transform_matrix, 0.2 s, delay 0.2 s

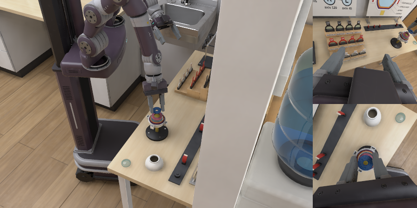R 355 -374 158, 12 -36 -93, -95 -32 0, 37. L 382 52 244, 53 -65 -54, -73 -68 11, 94. Base. Camera 455 -1317 1062, -8 73 -68, 99 10 -1
right matrix: 0.298 -0.947 0.120 0.355 -0.877 -0.321 -0.357 -0.374 0.377 0.001 -0.926 0.158; gripper: 0.037
left matrix: 0.434 -0.728 0.530 0.382 -0.336 -0.677 -0.655 0.052 0.836 0.106 -0.539 0.244; gripper: 0.094
base: 0.000 0.000 0.000

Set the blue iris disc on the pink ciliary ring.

right matrix: 0.299 -0.947 0.119 0.355 -0.879 -0.321 -0.353 -0.373 0.372 0.001 -0.928 0.151; gripper: 0.034
left matrix: 0.434 -0.728 0.530 0.383 -0.336 -0.677 -0.655 0.052 0.836 0.107 -0.538 0.243
